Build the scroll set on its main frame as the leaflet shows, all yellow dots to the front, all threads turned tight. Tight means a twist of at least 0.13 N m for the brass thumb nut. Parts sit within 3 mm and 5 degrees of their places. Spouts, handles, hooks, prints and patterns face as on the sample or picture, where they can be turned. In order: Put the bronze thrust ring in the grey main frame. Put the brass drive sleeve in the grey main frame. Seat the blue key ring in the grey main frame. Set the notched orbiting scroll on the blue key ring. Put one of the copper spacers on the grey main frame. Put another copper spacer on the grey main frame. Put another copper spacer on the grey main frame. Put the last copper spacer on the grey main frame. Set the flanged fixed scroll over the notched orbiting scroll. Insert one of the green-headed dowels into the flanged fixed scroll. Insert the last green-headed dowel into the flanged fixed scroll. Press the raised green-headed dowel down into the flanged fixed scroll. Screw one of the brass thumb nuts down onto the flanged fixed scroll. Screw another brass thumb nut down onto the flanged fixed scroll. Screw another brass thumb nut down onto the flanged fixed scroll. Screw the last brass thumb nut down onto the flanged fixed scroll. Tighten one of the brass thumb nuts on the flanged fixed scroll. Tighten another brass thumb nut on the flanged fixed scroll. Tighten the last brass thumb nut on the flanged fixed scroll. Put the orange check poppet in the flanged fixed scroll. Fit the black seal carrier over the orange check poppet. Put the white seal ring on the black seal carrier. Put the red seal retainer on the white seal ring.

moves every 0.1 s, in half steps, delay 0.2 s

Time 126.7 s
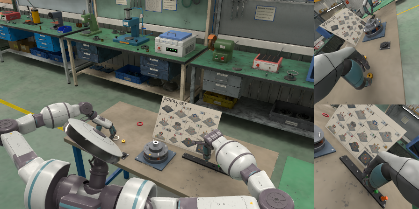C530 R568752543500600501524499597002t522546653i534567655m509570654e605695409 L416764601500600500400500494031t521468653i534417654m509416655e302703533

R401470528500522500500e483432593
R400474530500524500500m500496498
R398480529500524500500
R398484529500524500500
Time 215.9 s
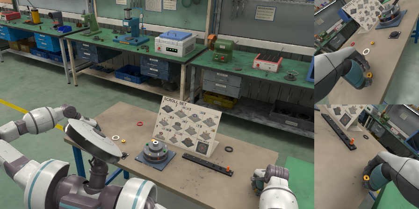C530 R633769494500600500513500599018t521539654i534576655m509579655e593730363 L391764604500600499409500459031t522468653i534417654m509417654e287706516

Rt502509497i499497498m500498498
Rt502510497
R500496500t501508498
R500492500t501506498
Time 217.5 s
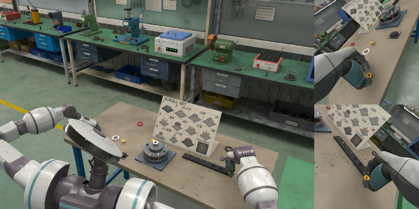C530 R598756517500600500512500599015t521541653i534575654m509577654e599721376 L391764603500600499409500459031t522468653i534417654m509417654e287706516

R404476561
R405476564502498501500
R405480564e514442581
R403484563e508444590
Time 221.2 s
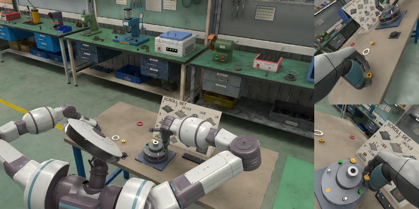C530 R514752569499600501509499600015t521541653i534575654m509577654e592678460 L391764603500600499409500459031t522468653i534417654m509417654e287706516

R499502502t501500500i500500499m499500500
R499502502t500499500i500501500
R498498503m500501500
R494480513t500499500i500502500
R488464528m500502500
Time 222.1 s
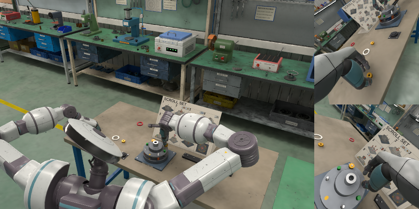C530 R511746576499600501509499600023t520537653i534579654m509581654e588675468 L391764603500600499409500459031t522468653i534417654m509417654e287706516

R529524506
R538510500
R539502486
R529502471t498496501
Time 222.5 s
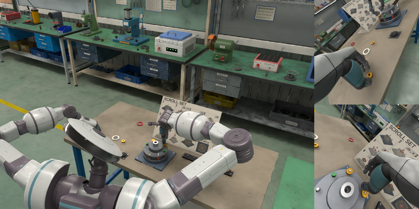C530 R514750581500600500509500600031t523534653i534584654m509585654e588676468 L391764604500600499409500459031t522468653i534417654m509417654e287706516

R512502461
R494500456t499492502e514506473
R473500467t500492502e505502491
R461498479t503493501e496496507
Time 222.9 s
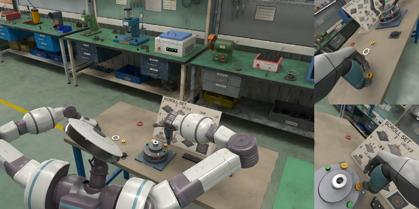C530 R519751577500600500509500600029t519535652i534584654m509585654e591678462 L391764604500600499409500459031t522468653i534417654m509417654e287706516

R465486492t504496501e491486511
R476472504t505500500e491486511
R484474530t502502500
R486492550t500504499
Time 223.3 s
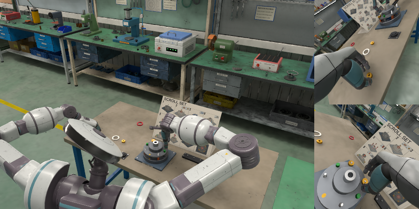C530 R512749573500600501509499600038t521526654i534584654m509585654e590676464 L391765604500600499409500459031t522468653i534417654m509417654e287706516

R496516545
R510530525t500503499
R528526508
R538510500t500501500
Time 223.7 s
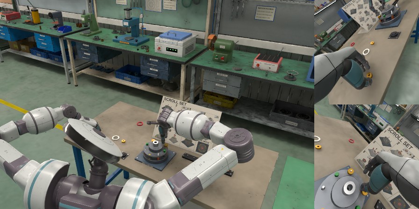C530 R511749581500600500509500600034t521530653i534584654m509585654e587676470 L391765604500600499409500459031t522468653i534417654m509417654e287706516

R539504486
R531502472t497497501
R512502461t497494501
R494500456t498491502e515508472
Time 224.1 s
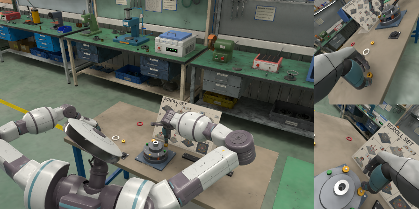C530 R517751580500600500509500600027t523537652i534584654m509585654e590677465 L391764604500600499409500459031t522468653i534417654m509417654e287706516

R473500467t500491502
R463498480t503493501
R465484492t504497501
R475472503t505500500
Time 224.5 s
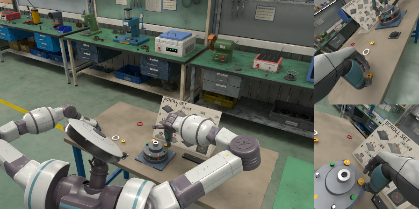C530 R516751573499600501509499600036t517528654i534584654m509585654e591677462 L392764603500600499409500459031t522468653i534417654m509417654e287706516

R482476529t503502500
R488492551t501504499
R498518546e484508537
R510532525e501520514
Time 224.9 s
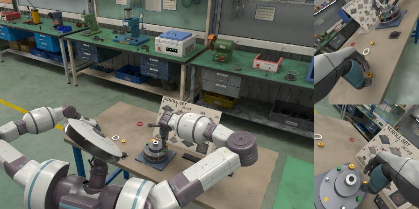C530 R511747575500600501509499600037t522527654i534584654m509585654e589675465 L391764603500600499409500459031t522468653i534417654m509417654e287706516

R528526508e510522495
R539508498t498501500
R540502485
R531502472t496497501
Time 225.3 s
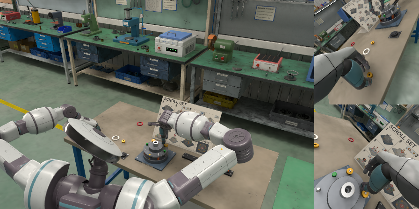C530 R512751582500600500509500600032t524532653i534584654m509585654e587677470 L391765604500600499409500459031t522468653i534417654m509417654e287706516

R512502461t496494501
R496502457t498491501
R473500467t500491501
R463498480t503493501
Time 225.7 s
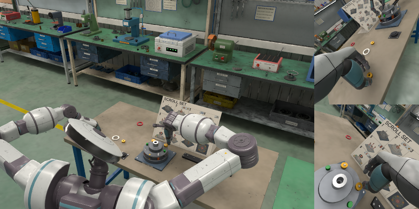C530 R519751576500600500509500600029t518536652i534584654m509584654e591678462 L391764604500600499409500459031t522468653i534417654m509417654e287706516

R465484492t504496501
R476472504t505500501e492486509
R482474529t503502500e487492525
R486492550t501504499
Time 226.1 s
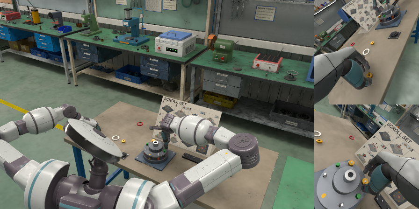C530 R512749573500600501509499600038t520526654i534584654m509584654e590675464 L391765604500600499409500459031t522468653i534417654m509417654e287706516

R498518546t500504499
R510530525
R528524508
R539510498
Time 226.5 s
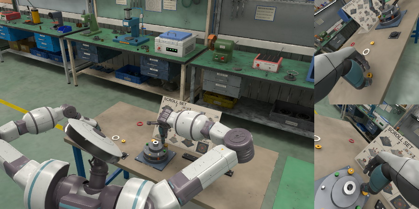C530 R510748580500600500509500600034t522530653i534584654m509585654e587675470 L391764603500600499409500459031t522468653i534417654m509417654e287706516

R539504486
R531502472t497496501
R512502461
R494502456t498490502
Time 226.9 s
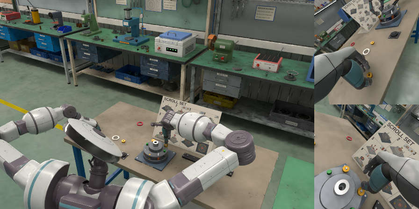C530 R516751581500600500509500600027t524537652i534584654m509584654e589677467 L391764604500600499409500459031t522468653i534417654m509417654e287706516

R474500465t500491502e505504491
R463496480t503492502
R466484494
R476472504t504500500
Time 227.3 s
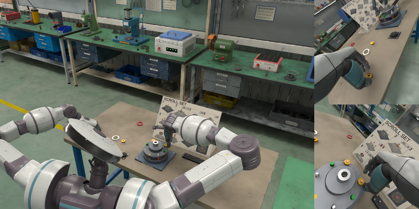C530 R517751574500600501509499600034t517530653i534584654m509584654e592678462 L392764603500600499409500459031t522468653i534417654m509417654e287706516

R482476529t503503499
R486492550t501504499
R496516545t500504499
R510530525
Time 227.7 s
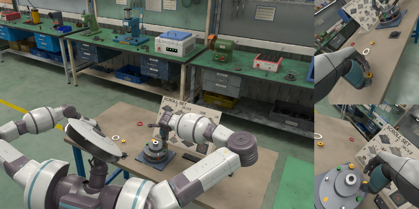C530 R511747576500600501509499600036t522528654i534584654m509584654e587674468 L391764603500600499409500459031t522468653i534417654m509417654e287706516

R528524508e511522493
R538510500
R539504486
R531502472t498496501
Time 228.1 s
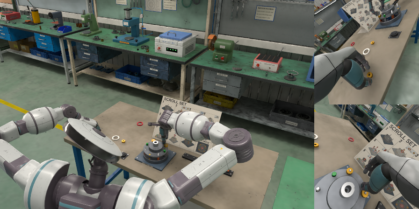C530 R512751582500600500509500600031t523533653i534584654m509584654e587676470 L391765604500600499409500459031t522468653i534417654m509417654e287706516

R512500461t497494501
R496500457t498491502
R490500470t500491502
Rt503493501
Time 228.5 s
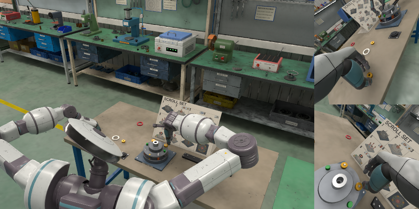C530 R519751576500600500509500600029t519536652i534584654m509584654e591678462 L391764604500600499409500459031t522468653i534417654m509417654e287706516

R497500498
Rt503499500
R500500500t503501500
R492500498t503502500
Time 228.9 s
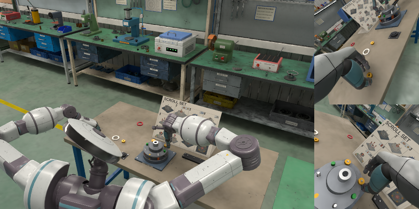C530 R517752574500600500509500600038t519526654i534584654m509584654e592678461 L391764604500600499409500459031t522468653i534417654m509417654e287706516

R475500494t503504500
R471500487500498500500t503504500
R482502480500496500500t503505500e504504493
R496502479500488500500t502505499e511512481
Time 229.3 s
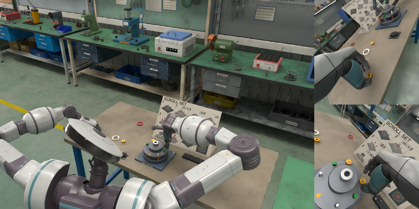C530 R515752573500600500509500600038t521527654i534584654m509584654e591677463 L391764603500600499409500459031t522468653i534417654m509417654e287706516

R505502489500474500500t499502499e515514476
R505500496500464500500e514516478
R502500501500460500500
R500500500500458500500
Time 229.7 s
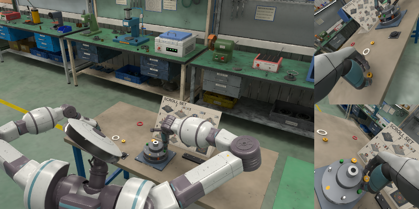C530 R514752570500600501499499600032t523532653i534584654m509584654e593679460 L391764604500600499409500459031t522468653i534417654m509417654e287706516

R500500500499458502500t499500500 L500500500
R500500500501468503500
R502500501501484503500
hold
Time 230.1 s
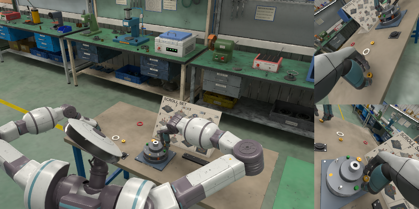C530 R514752570500600501471500596033t522531653i534584654m509584654e595681457 L391764604500600499409500459031t522468653i534417654m509417654e287706516

hold
hold
Rt500502500i500498500m500498500
R501502498498500499500t500504500i500496500m500496500
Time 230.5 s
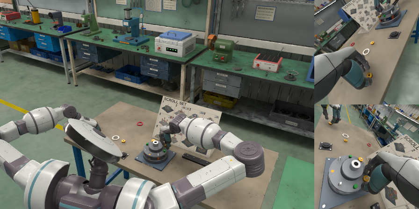C530 R514752570499600501464499593033t521531653i534584654m509584654e595682456 L391764603500600499409500459031t522468653i534417654m509417654e287706516

hold
Rt500504500i500496500m500496500
Rt500503500i500496500m500496500
Rt500503500i500496500
Rt500503500i500496500m500496500
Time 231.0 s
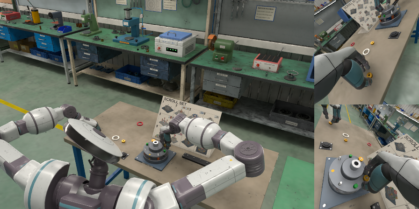C530 R514752570500600500464500593025t522535653i534580654m509580654e595682456 L391764603500600499409500459031t522468653i534417654m509417654e287706516

R500500500500504500500t500503500i500496500m500501500
R502500501500516500500t500503500i500501500
R502500501500532500500t500505499i499498499m500497499
R500500500500550500500t501515495i498493497m500492497e492488514
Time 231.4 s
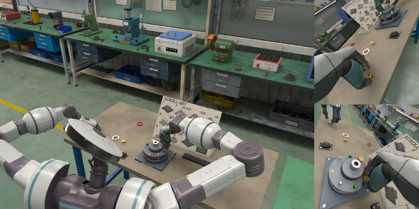C530 R514752570500600500466500594018t522538653i534576655m509578654e595681456 L391764603500600499409500459031t522468653i534417654m509417654e287706516

R499500502501566498500t502519494i498489497m500490497
R499500502501574498500t503521492i498488496m499491496
R499498502501576498500t503523491i498487495m499490496e471470548
R502498501501572498500t503527490i498486495m499490496
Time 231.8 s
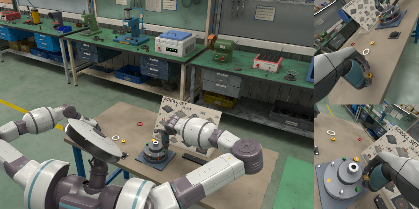C530 R514752569499600500503500600014t521541652i534575654m509575653e592677461 L391764603500600499409500459031t522468653i534417654m509417654e287706516

R502498501501562498500t504529488i497484494m500488495
R502498501499540497500t504530488m500489495
Rt504531488i497483495m500488495
Ri497483494
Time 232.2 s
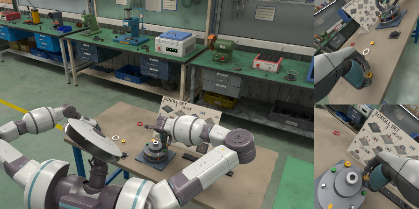C530 R514752569499600501544500590012t521542652i534575654m508573653e587674468 L391764603500600499409500459031t522468653i534417654m509417654e287706516

R503498502
hold
R502498501500500500500t502516495i498492497m499494497
R500496500t500501500i500500501m500501500
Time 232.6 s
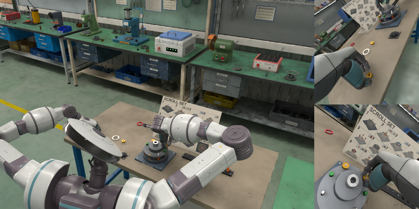C530 R514752569500600501550500586012t521542652i534574654m509573653e585672470 L391764603500600499409500459031t522468653i534417654m509417654e287706516

Rt500499500i500501500
hold
Rt500500499i500501499m500501499
Rm500501500
R499496502500492500500t500496500i500505500m500505500
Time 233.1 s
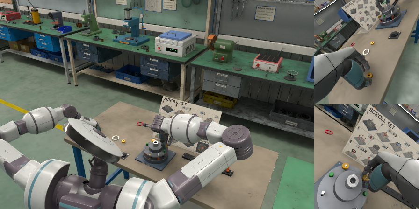C530 R514752569500600501550500586016t521539653i535576655m509575654e585672470 L391764604500600499409500459031t522468653i534417654m509417654e287706516

R497492505500476500500t501491501i500509500m500510501
R495488509500464500500t501490501i499508500m500511501e516512477
R494486510499458502500t501494500i499504500m500505500e517516475
R494486510499458502500t501497500m500501500e517514475
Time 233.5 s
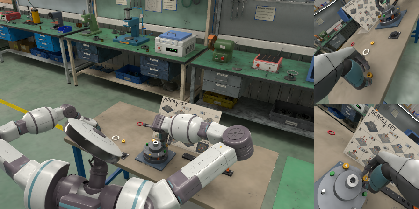C530 R513751570500600501541500591028t521534653i535583654m509582654e587673468 L391764604500600499409500459031t522468653i534417654m509417654e287706516

R495484511500458500500e514510478
R493488524500466500500t500501500e505506496
R488494547e489502526
R491508553
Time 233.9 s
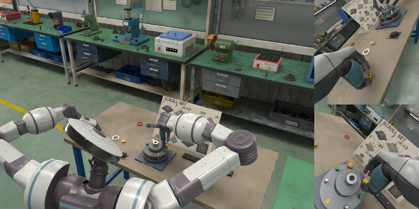C530 R512748572500600500516500599035t521530653i534585654m509585654e589674465 L391764603500600499409500459031t522468653i534417654m509417654e287706516

R501526536
R518528516502500501500
R533516504
R540506492
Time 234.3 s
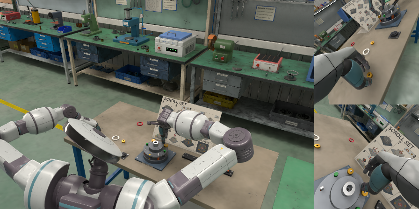C530 R511750581500600499509501600034t521531653i534585654m509585654e587676470 L391765604500600499409500459031t522468653i534417654m509417654e287706516

R537502478t498498501
R521504466t497495501
R503504457t497492502
R484502462t500492502e507504485
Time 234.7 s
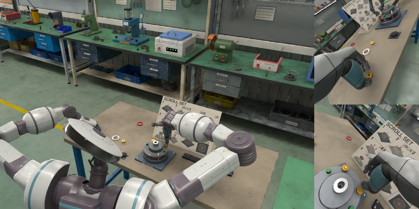C530 R517751580500600500509500600028t523537652i534585654m509585654e589677466 L391764604500600499409500459031t522468653i534417654m509417654e287706516

R466500475t502492502e499498502
R467502482t504494501e495498509
R480502479500498500500e504502493
R496502479500488500500t503501500
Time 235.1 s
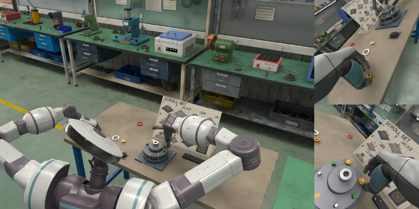C530 R516751573499600501508499600036t518529654i534585654m509585654e591678462 L392764603500600499409500459031t522468653i534417654m509417654e287706516

R504500486500474500500t501504499
R503500495499464502500t500504499
R502500501499460502500
R502500501500458500500t499502500
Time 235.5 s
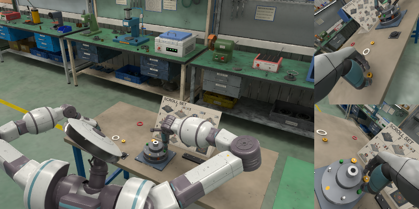C530 R514752570500600501500499600037t522528654i534585654m509585654e593678460 L391764603500600499409500459031t522468653i534417654m509417654e287706516

R500500500500458500500e510518487
R500500500499468502500
R502500501499484502500
hold
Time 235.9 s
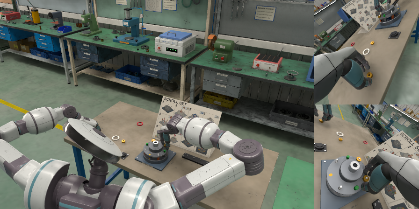C530 R514752570500600501471499596034t521531653i534585654m509585654e595681456 L391765604500600499409500459031t522468653i534417654m509417654e287706516

hold
hold
R501502498t500504500i500497500m500497500
R501502498502500501500t500505500i500496500m500496500
Rt500505500i500496500m500496500
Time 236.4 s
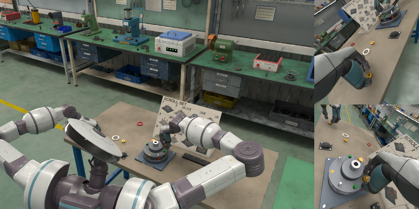C530 R514752570500600500464500593033t521531653i534585654m509585654e595682456 L391764603500600499409500459031t522468653i534417654m509417654e287706516

Rt500505500i500496500m500496500
Rt500504500i500496500m500496500
Rt500504500i500496500m500496500
Rt500504500i500496500m500496500
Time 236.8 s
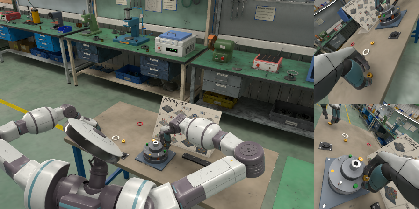C530 R514752569499600501464499593023t521537653i534580654m509581654e595682456 L391764603500600499409500459031t522468653i534417654m509417654e287706516

R500502500500502500500t500500499i500495500m500496500
R500500500500514500500t500501500i499500500m501500500
R500500500500530500500t501513496i499495498m500495498
R500500500500552500500t503526491i498490496m499490495e489482514
